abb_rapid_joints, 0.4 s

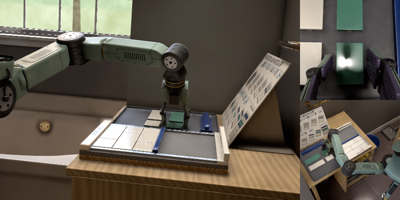R joints -53 109 90 93 95 94 -109, 803 137 28, 18 37 -91, 94 -35 5, 61. Torso joints 570. Base. Camera 378 -1171 360, 24 95 -19, 97 -23 7
MoveAbsJ [-52.8,109.2,90.2,92.7,94.8,94.5,-109.0], vmax, fine, tool0;
g_MoveTo 60.5;
Set_torso [570.4];
Set_base [0.0,0.0,0.0];

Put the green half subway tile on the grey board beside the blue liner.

g_MoveTo 42.5;
